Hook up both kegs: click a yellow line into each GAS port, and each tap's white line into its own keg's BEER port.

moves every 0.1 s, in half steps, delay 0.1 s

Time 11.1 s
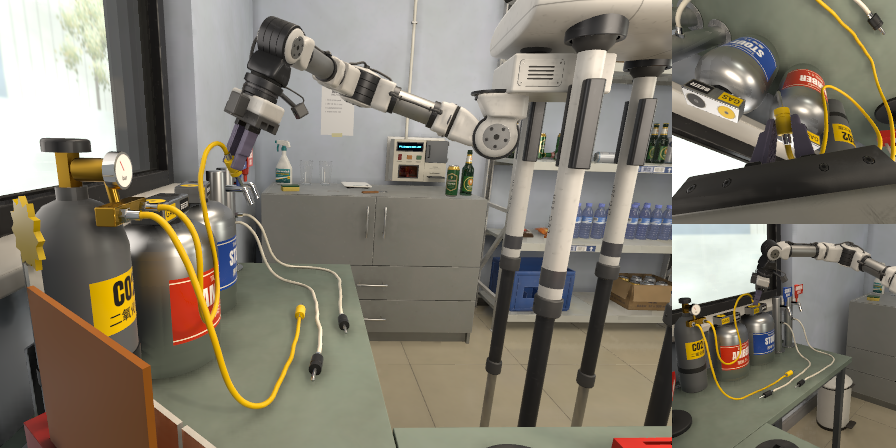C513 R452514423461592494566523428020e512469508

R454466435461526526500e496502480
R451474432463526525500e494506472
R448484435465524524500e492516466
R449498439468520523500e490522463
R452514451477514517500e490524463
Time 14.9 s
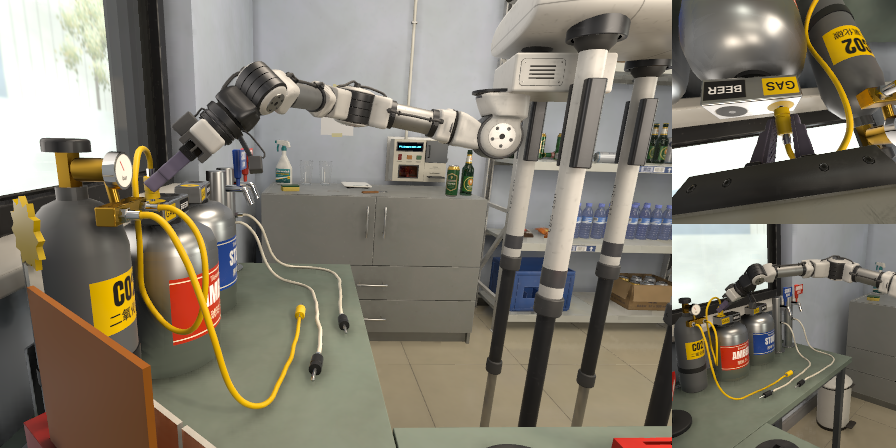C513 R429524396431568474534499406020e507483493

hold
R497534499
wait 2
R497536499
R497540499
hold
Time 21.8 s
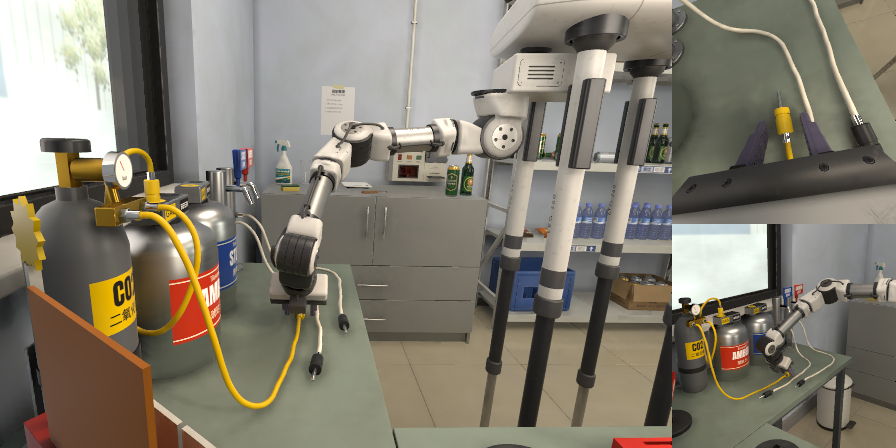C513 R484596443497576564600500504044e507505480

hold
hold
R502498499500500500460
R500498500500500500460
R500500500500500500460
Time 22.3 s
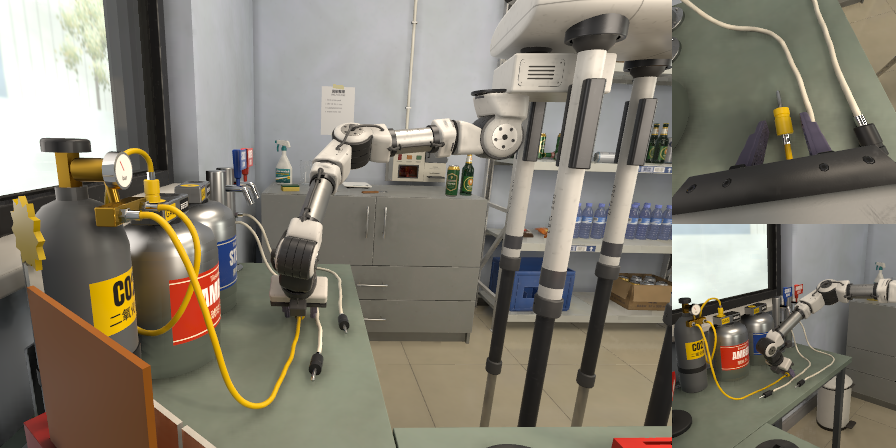C513 R484597443497576564600500504044e507506480

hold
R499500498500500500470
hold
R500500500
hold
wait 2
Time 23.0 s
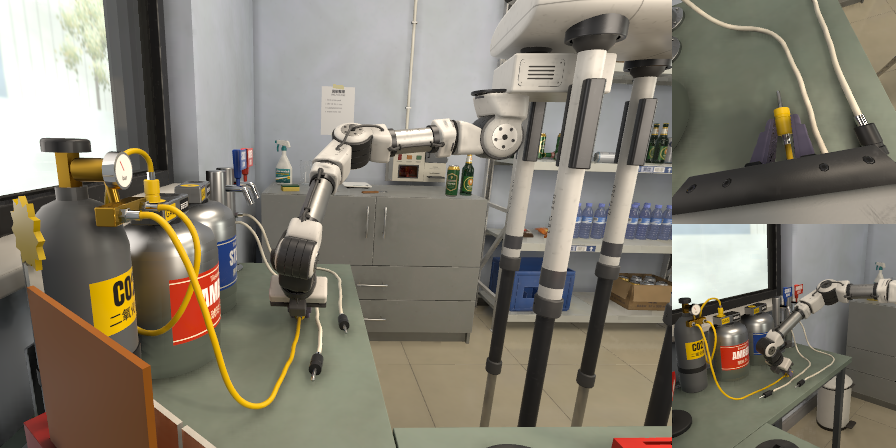C513 R483597443497577564600500504020e507506480

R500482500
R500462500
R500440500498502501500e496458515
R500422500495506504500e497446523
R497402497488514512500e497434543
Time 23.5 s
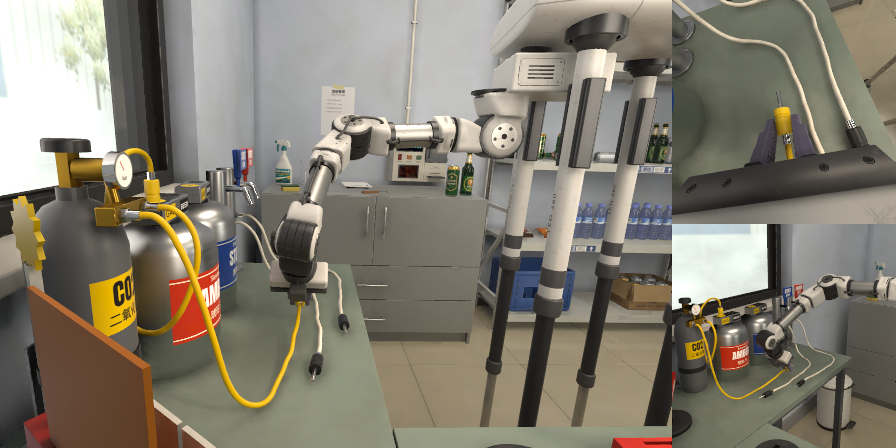C513 R483587443497577563600501504021e507501482

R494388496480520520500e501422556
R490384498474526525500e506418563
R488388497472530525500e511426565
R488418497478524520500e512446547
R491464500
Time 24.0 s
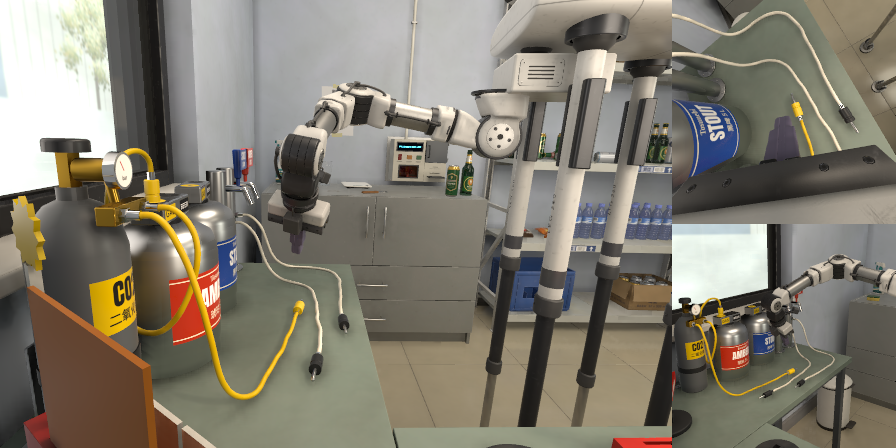C513 R481558442492588547596520480000e508481497

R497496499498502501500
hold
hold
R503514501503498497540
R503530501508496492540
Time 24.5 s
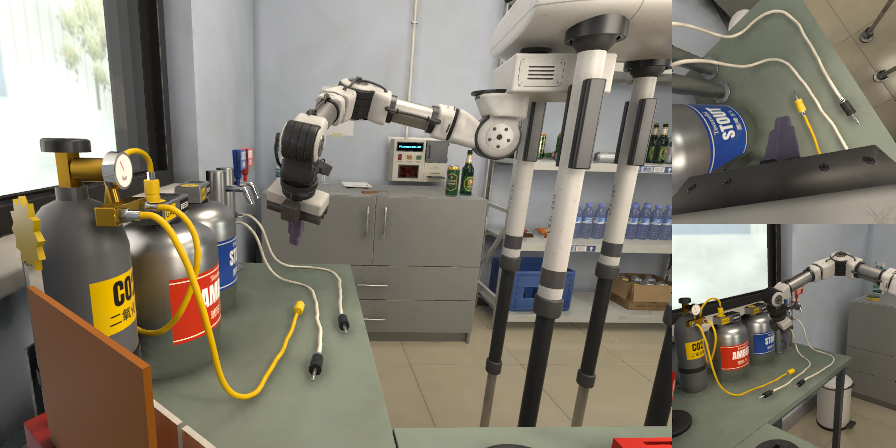C513 R480556442491589545595521477000e508478500

R503544501512492488540
R503554503515488485538
R506568504518486481500e493544455
R506574504521486478500
R503570503520486480500
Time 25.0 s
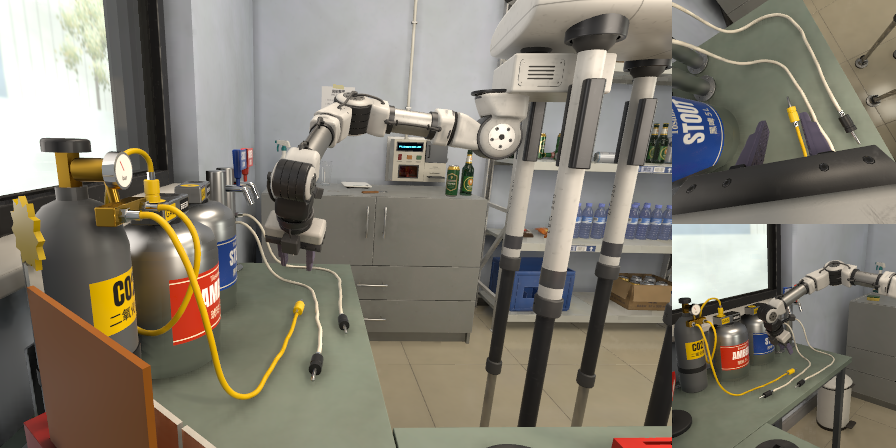C513 R482571443499583556599509489044e507487492

R501560502513488485500
R501544502508494492500
R501530502503498497500
R500516500
hold
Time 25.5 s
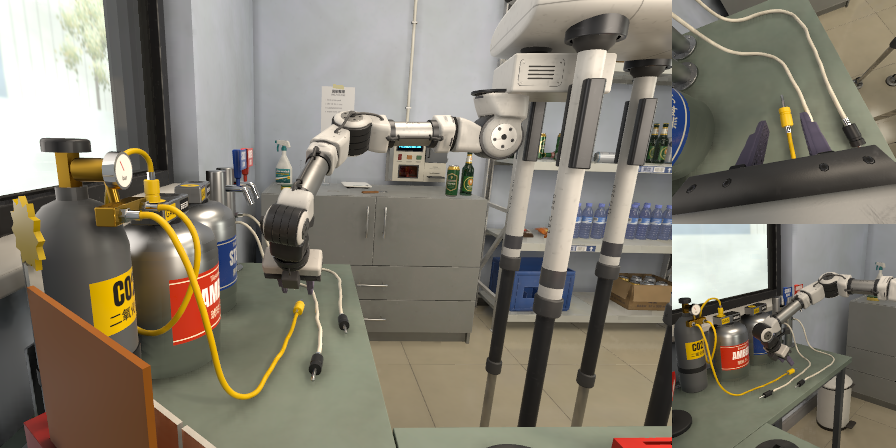C513 R482584444503577564600500496044e507499483

hold
hold
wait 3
R501512506
R500524511e499508498
R500536515502498499500e501514502
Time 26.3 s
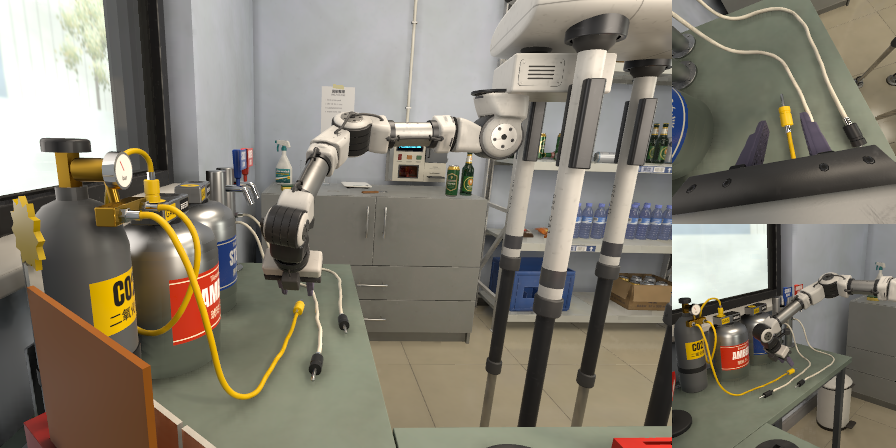C513 R482585444503577564600500496044e507499483

R500542515e501522502
R500540515e501520502
R498534512
R499526507
R502516504
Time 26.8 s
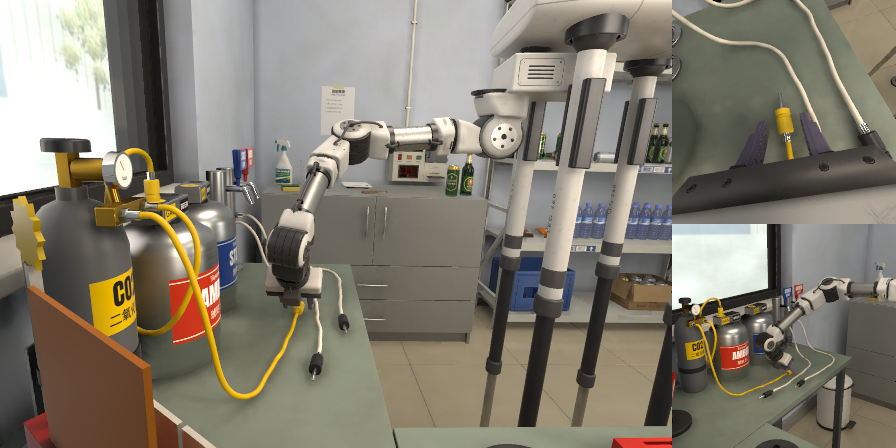C513 R482595448502576564600500497044e507504484

R501508502
hold
R500500500
R500500500500500500460
R500500500500500500460
R500500500500500500460
hold
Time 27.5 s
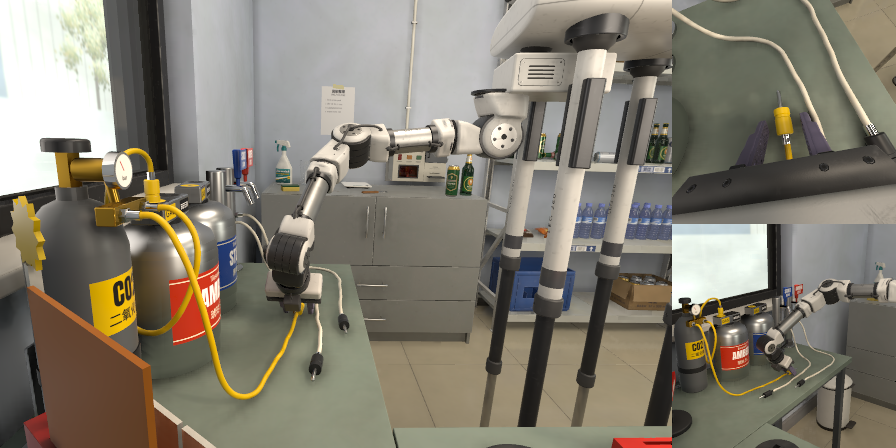C513 R482597448502576564600500497044e507506484

R500500500500500500460
R500500500500500500473
hold
hold
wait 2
R500482500
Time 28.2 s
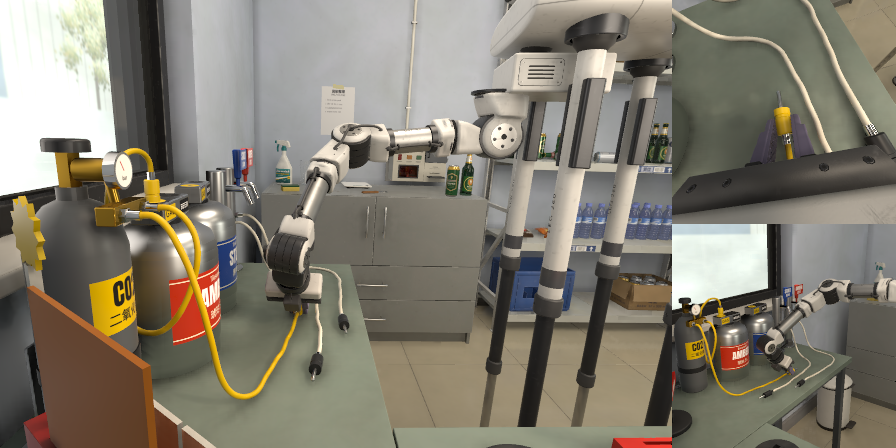C513 R482597448502576564600500497020e507506484

R500460500498500501500
R500440500496502502500
R500424500495506504500e497448523
R497404497490512511500e499432538
R494390496482520519500e503420553
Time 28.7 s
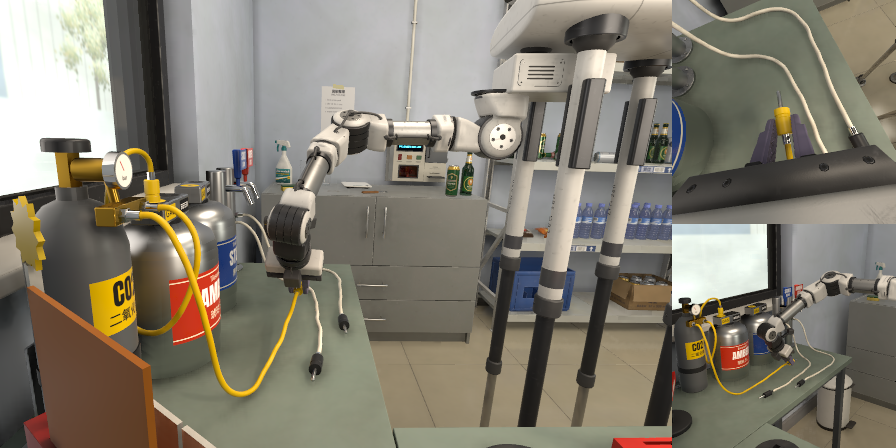C513 R482583448502579561600503494020e506498488

R489386496476526526500e509416561
R486388497473528527500e514424562
R481396495473528527500e517434560
R478404494473528527500e520444557
R474410496473528527500e522448551
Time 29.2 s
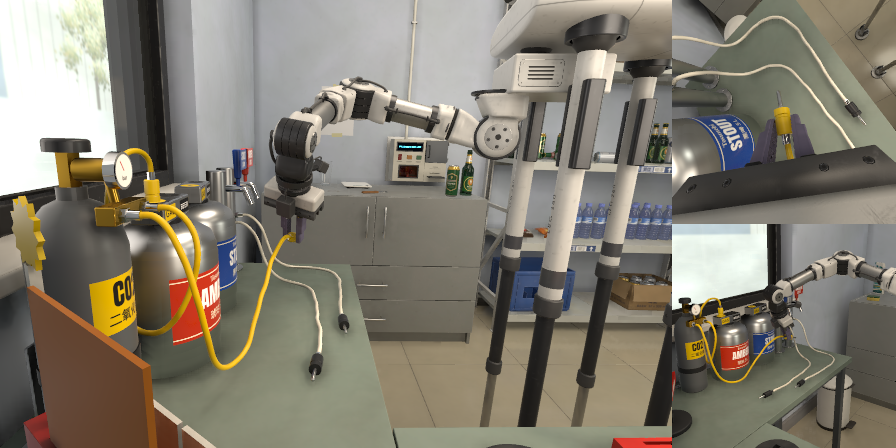C513 R478552447493591542592522467020e509477504

R471416498472528530500
R466422497472528530500e517482549
R463428496472528530500e513496545
R460434498473528527500
R455438498473528529500e511498535
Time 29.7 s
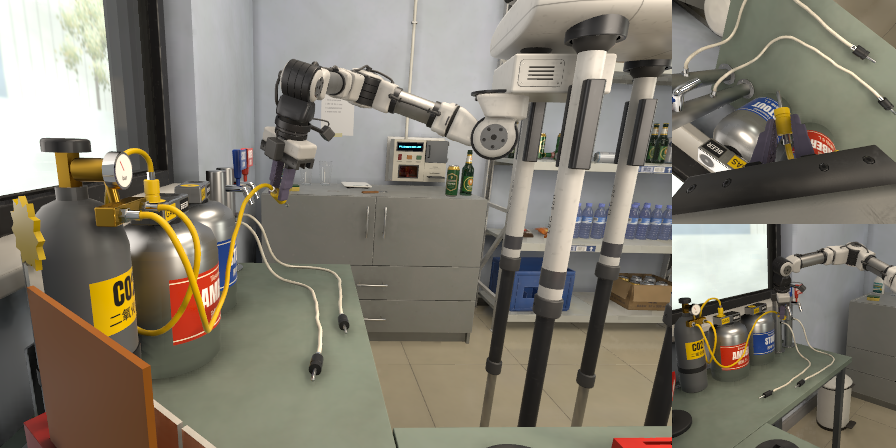C513 R469531446476595521571532437020e514468517

R454442498472528530500e505514533
R452446499472528530500
R447450499472528530500
R445456500472528530500
R441462500472528530500
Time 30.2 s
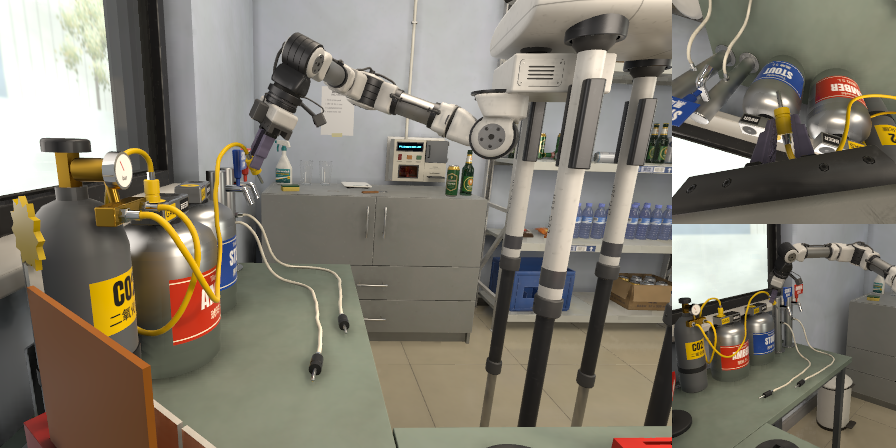C513 R456515446454589506542527413020e517469525

R437466501472528530500e505500511
R435472502472528530500
R434478503472526530500
R434490503473526529500
R434500503476524526500e491522493
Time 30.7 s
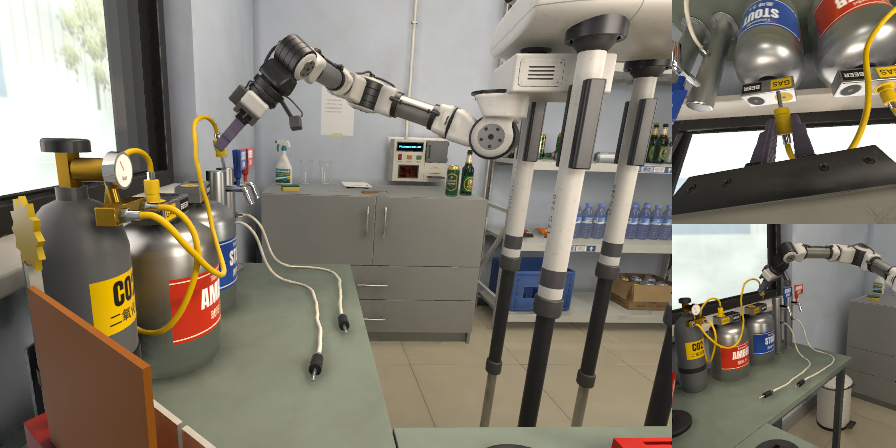C513 R438508446432573499511509401020e517471528

R441512500484516518500e488522488
R450520500491510510500e488524488
R465524500496504506500e491518489
R480520498
R491512500
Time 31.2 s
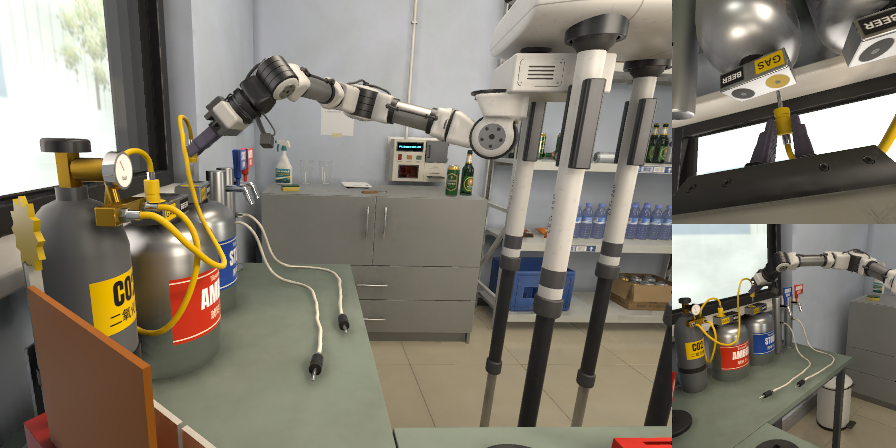C513 R425512446424565500499499400020e514477525

hold
hold
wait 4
R497502499
R497506499
R497510499
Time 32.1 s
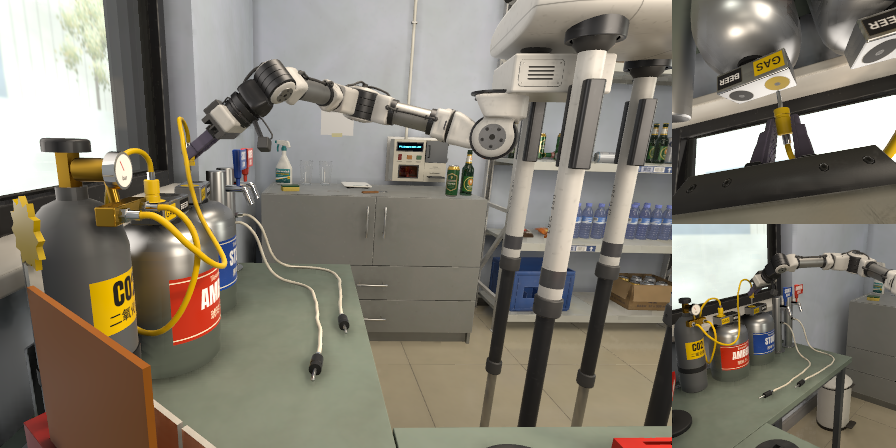C513 R424514446424565500500499400020e514478525

R500512500
R500512500
R500512500
R500514500
R500514500
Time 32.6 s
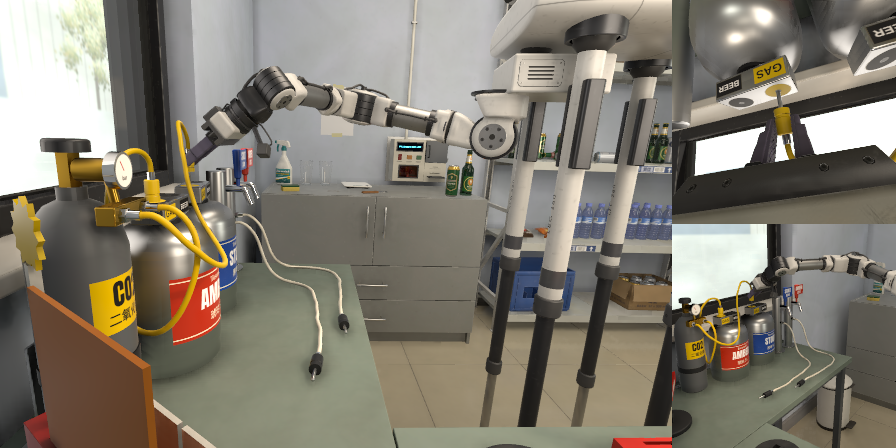C513 R423517446424564500499499400020e513480525

R500508500
hold
hold
R500510500501500497500
R498520501500500496500
R498526501500500496500
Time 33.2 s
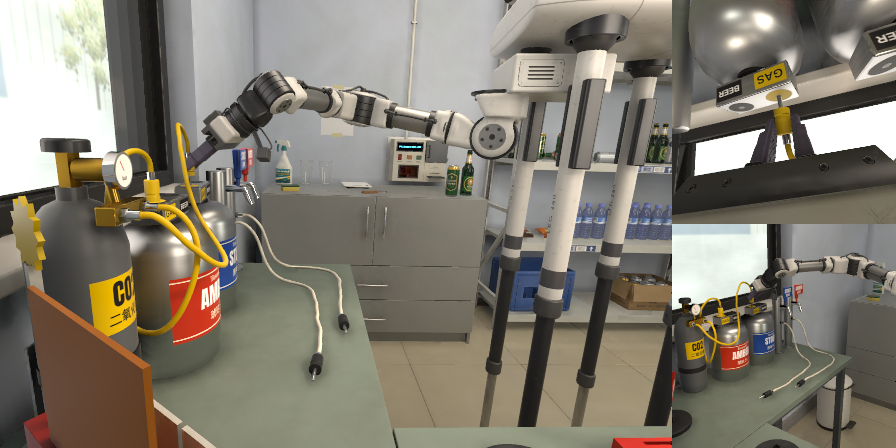C513 R423519446424565500500499400020e513481524

R498532501499500494500
R498536501501500493500e499506498
R498540501501500493500
R498546501
R498552501
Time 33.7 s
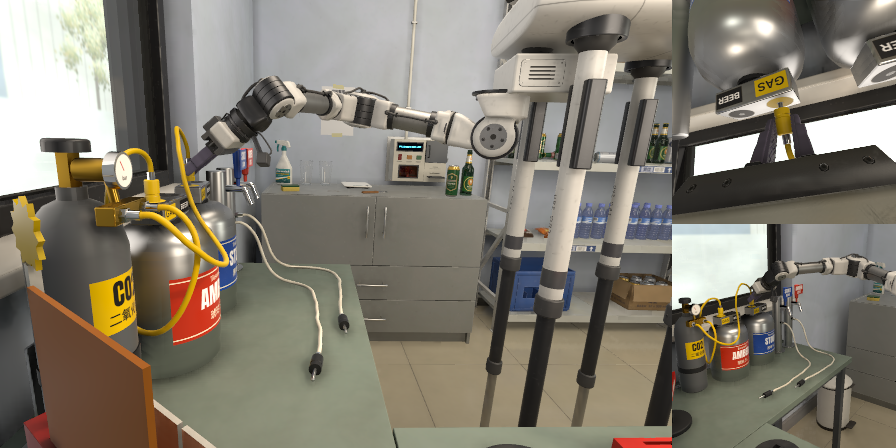C513 R423521446424565500500499400020e513482524

hold
R498534501500500491500
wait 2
R498536501
R498538501
hold
R498536501
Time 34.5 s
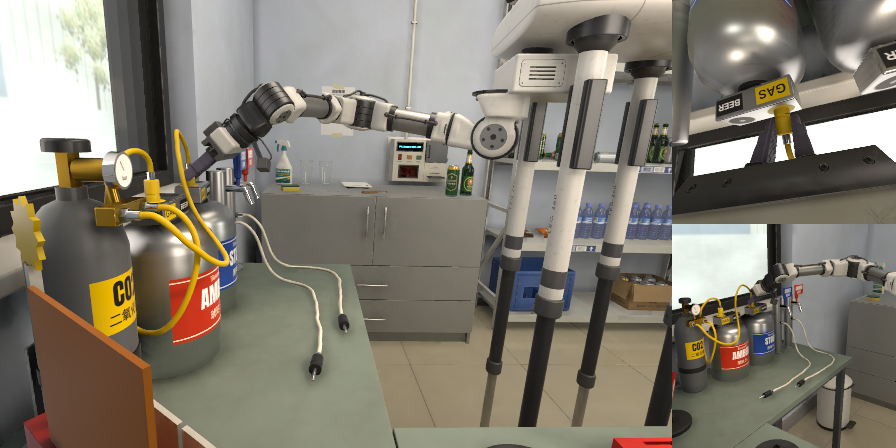C513 R423524446424565500500499400020e512484524

R498526501501500493500
R500514500501500497500
R501504502500500500500
R503496501501500502500
R502494499
hold
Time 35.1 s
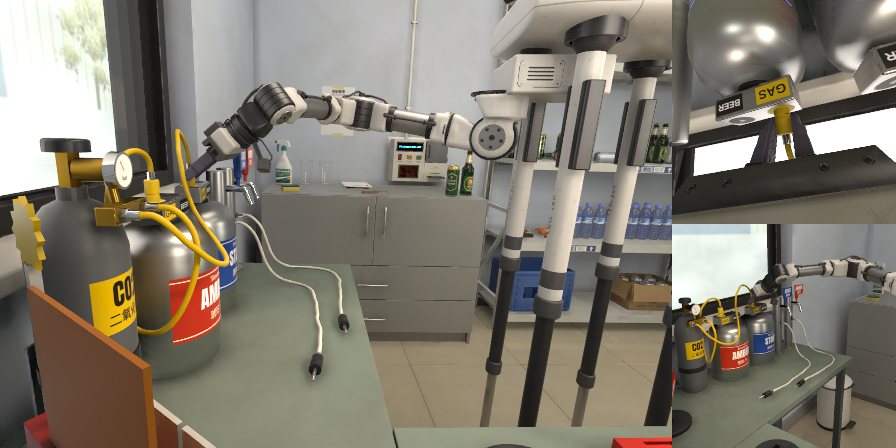C513 R423524446423564500500499400020e513484525

hold
R501496502
R501498502500500500524
hold
hold
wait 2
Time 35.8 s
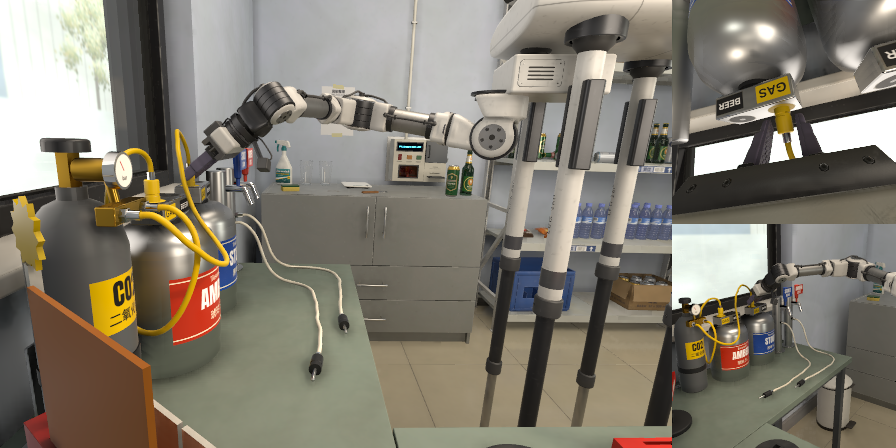C513 R423523446423564500500499400039e513484525

hold
hold
hold
R518498496e505488507
R539494494
R559492490
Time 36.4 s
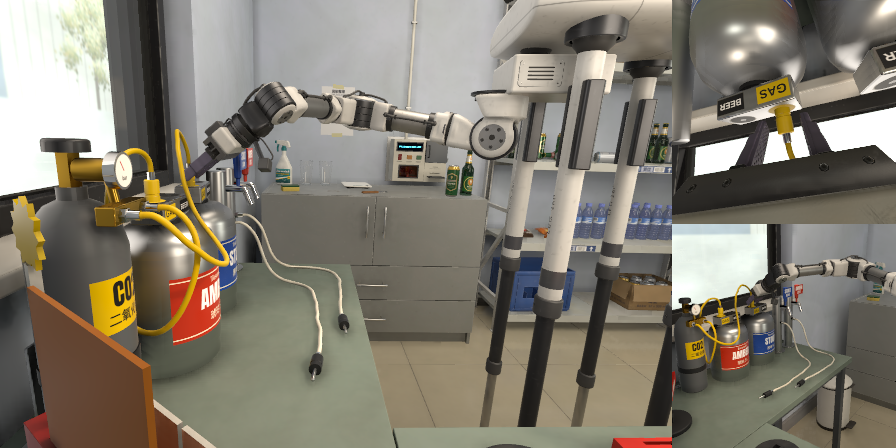C513 R425523446424564500500499400044e513483525

R574494481499502498500e506486508
R592504466492510491500e499494498
R605514456481518482500e493502483
R605524450474524476500e488518477
R595530448473528473500e483528466
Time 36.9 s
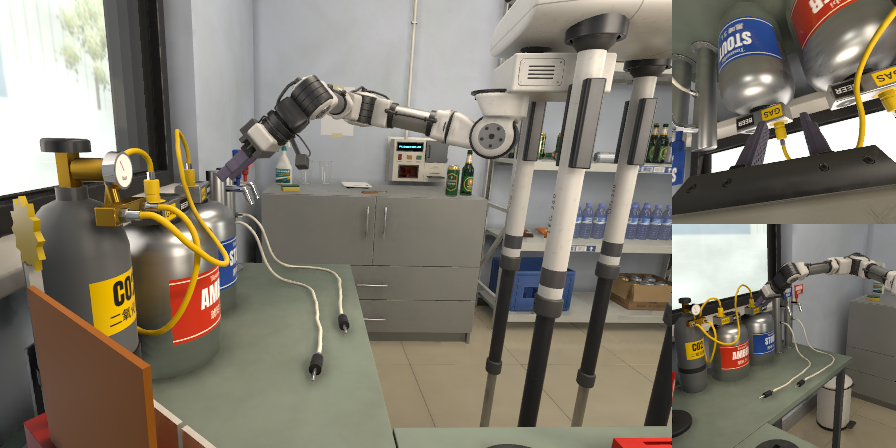C513 R447523439428569500493493401044e514481526

R584536448470530472500e483534466
R578538449469530470500e485542470
R571538452469530470500e486544469
R563538455470530472500
R558538457470528472500
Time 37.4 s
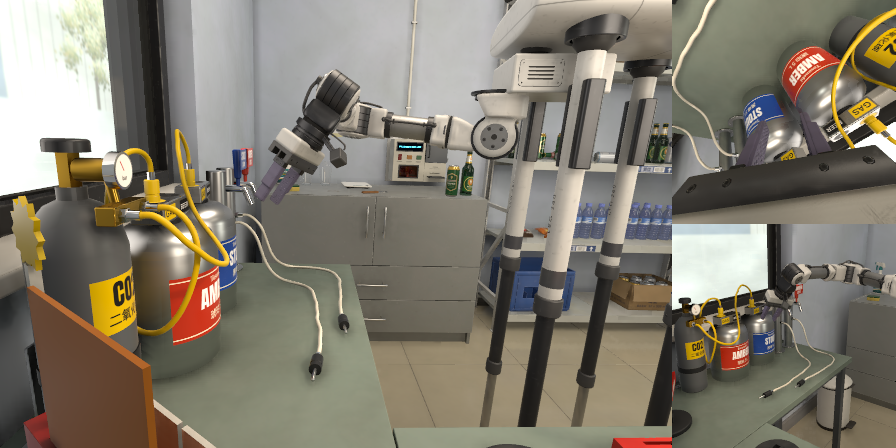C513 R470532426448585496462472412044e509491518

R554542459470528472500
R549542461470528472500e499556487
R544542461470530472500e502556495
R540542463468530472500
R536544467468528472500
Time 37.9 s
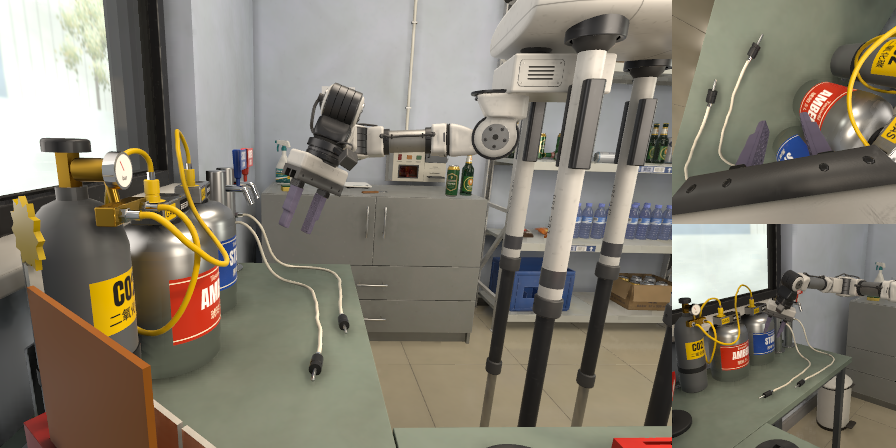C513 R484543415469593482432465436044e509506514

R532546469470528472500
R528546470470528472500
R525548472470530472500e524572511
R522550475470530472500e531574515
R518554477471528473500e538582516
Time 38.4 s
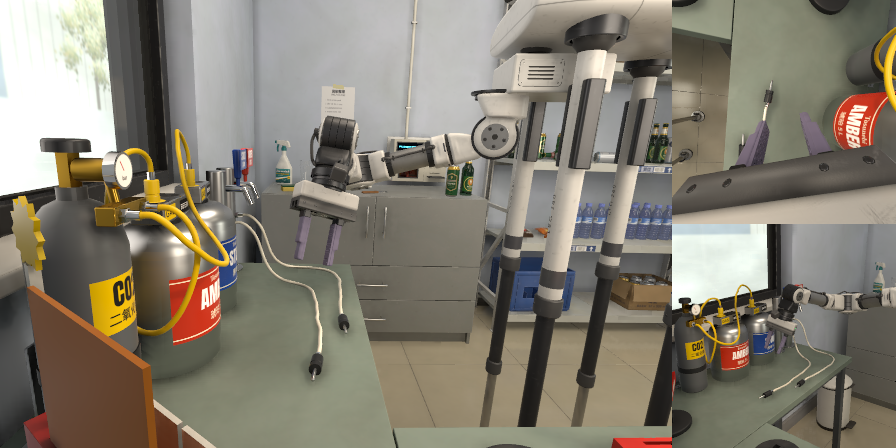C513 R493555406487591461409473468044e513526515

R514558481471528473500e545586518
R510562483471528473500e553586516
R507564486472528475500e559582516
R504566489478522479500e555570511
R502564495485514485500e546556506
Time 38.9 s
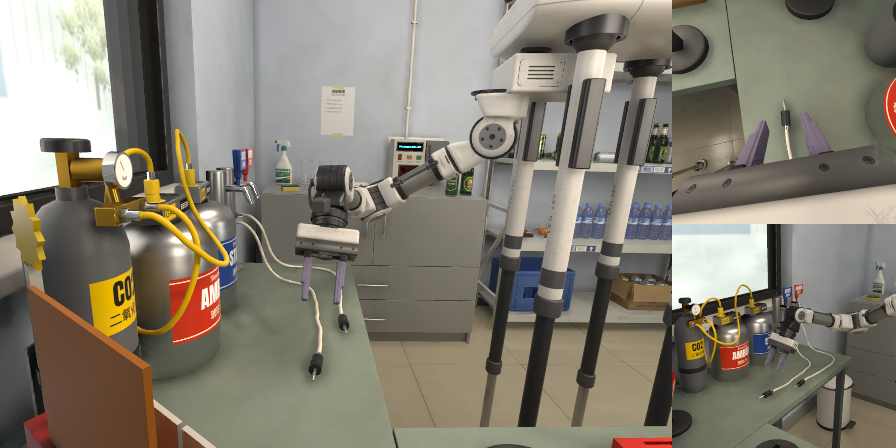C513 R496571401495580440400493499044e526548519

R501552497492506492500e532536503
R498540501497502499500e518520501
R500522500
hold
hold
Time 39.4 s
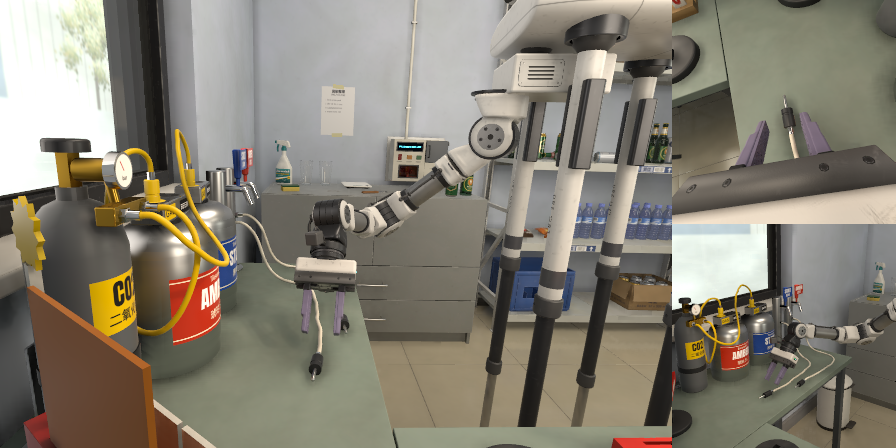C513 R496584400496575434400500506044e534558520

hold
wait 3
R498512496
R496524491
R494536487500502500500
R496540486
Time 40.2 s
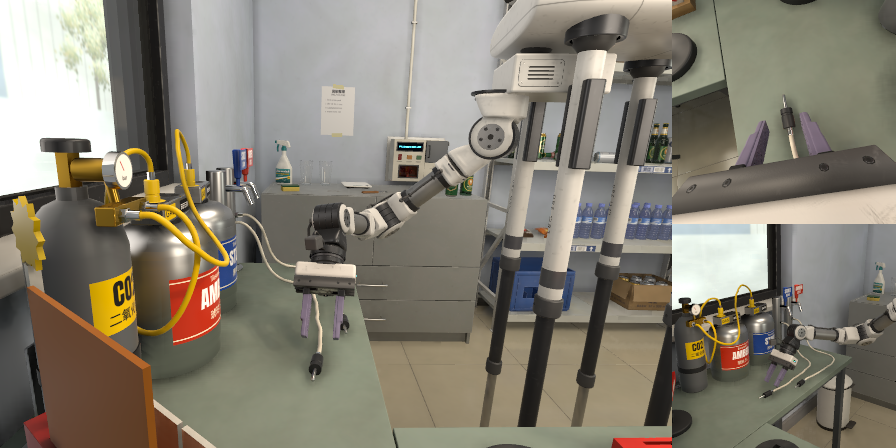C513 R496586399496575434400500506044e534558519

R499538487e505508491
R498532490
R498524494
R500516496
R501508497
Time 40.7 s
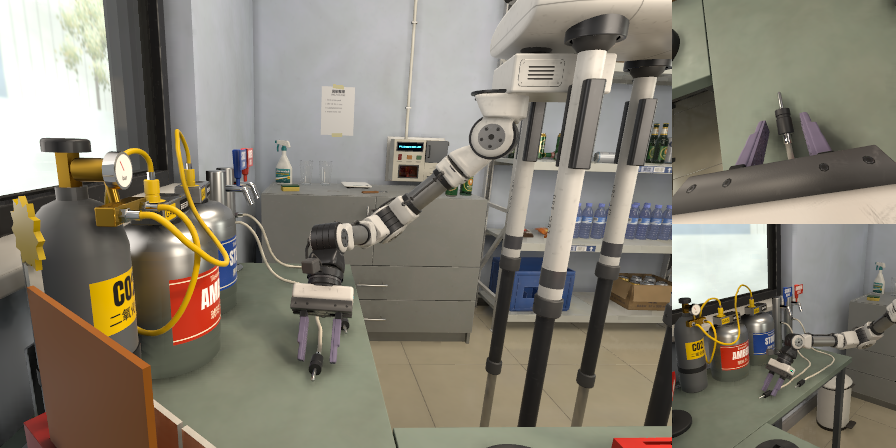C513 R495596396496575434400500507044e536561516

R500504500
hold
R500500500500500500460
R500500500500500500460
R500500500500500500460
hold
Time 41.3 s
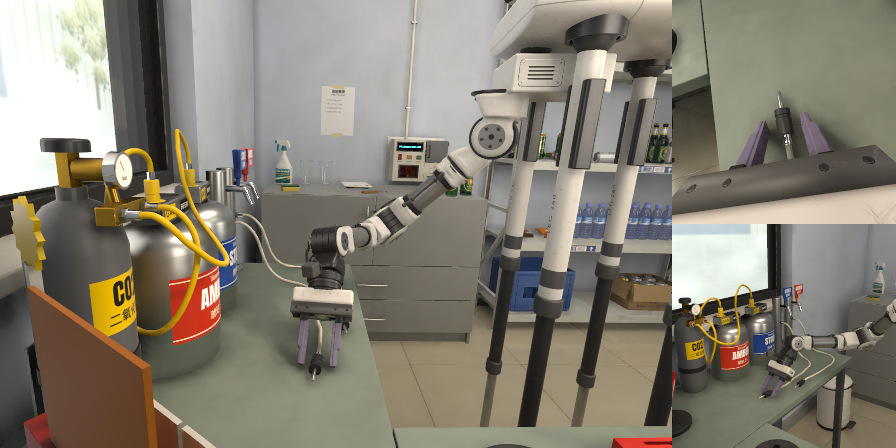C513 R495597396496575434400500507044e536561516

R500500500500500500460
R500500500500500500473
hold
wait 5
R500482500
R500462500
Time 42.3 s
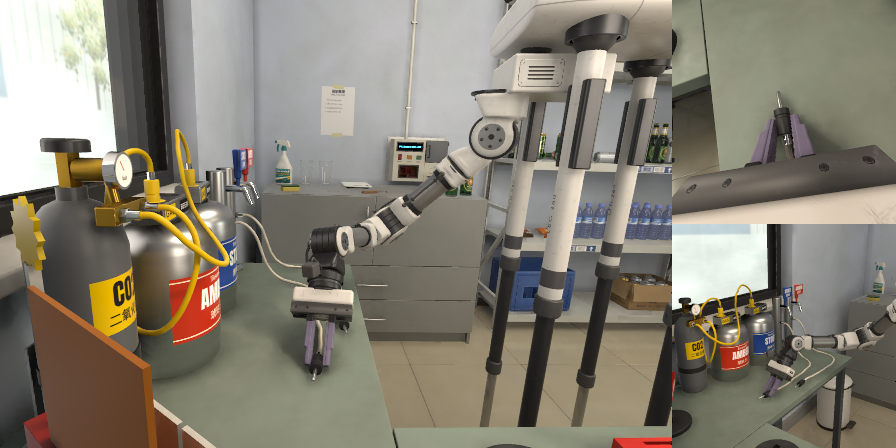C513 R495597396496575434400500507021e536561516

R498440501503498501500e476474504
R497422503506496504500e462458503
R494402507514488511500e445436498
R491390510521480519500e431414491
R487386516527476523500e428396485
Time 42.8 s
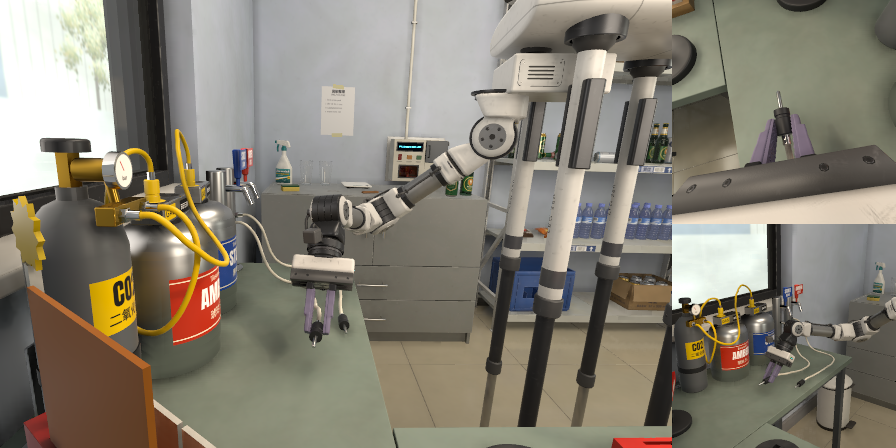C513 R494579397495578438400496503021e528552516

R481388521530474524500e434386483
R474392526530472524500e444388483
R469400533531470526500e457394482
R464410537531472526500e468400488
R459416542531472526500e477404493
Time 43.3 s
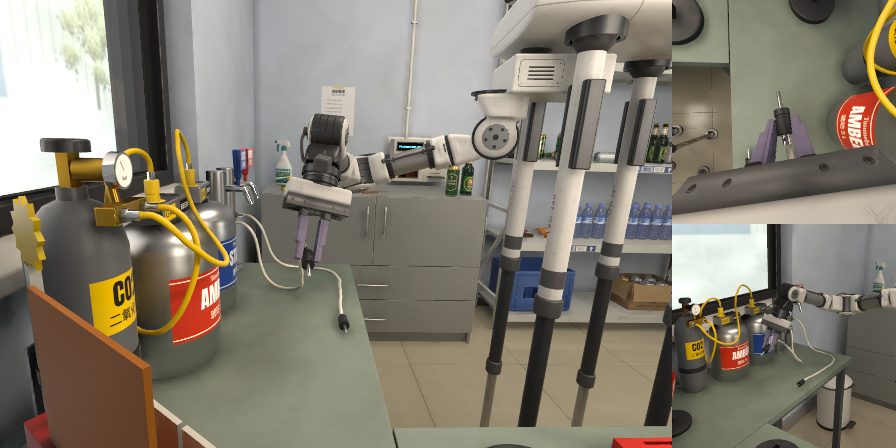C513 R489549403488591460407476473021e511523512

R455422546533472525500e484410494
R452426549533472525500e491416500
R446432552531472526500e496420506
R441436556532472528500
R439442561532472528500
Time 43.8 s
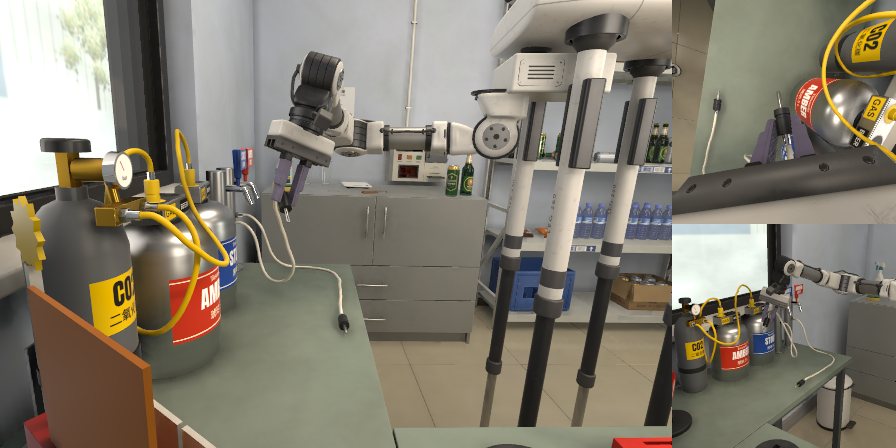C513 R476528416473595482425468442020e508499511

R436446563531472526500
R430452565533472525500
R425456568534472527500e514448527
R422460571532472528500e517454534
R418466573532472528500e518470540
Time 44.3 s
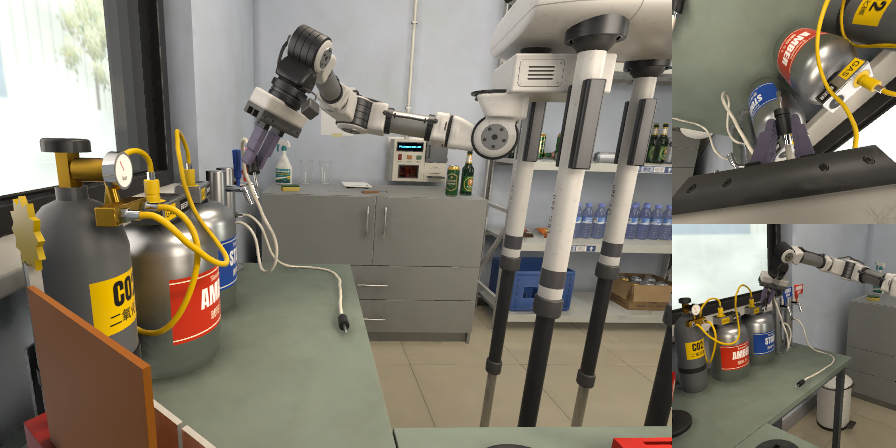C513 R458514433452588500453474416020e510484518

R415474574531472526500e518478540
R412482573531472526500e518484542
R413490571531472526500e518492540
R417500565527476523500e515500535
R428512551518484516500e508512523
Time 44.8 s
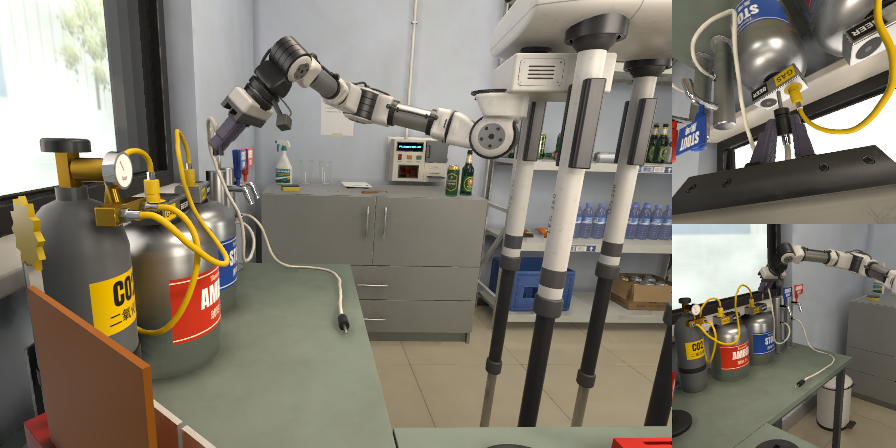C513 R434508453431572508481493402020e515478528

R443522536508492508500e503514512
R462524519e500512504
R480520509e498512501
R492510501e497510497
R497504499
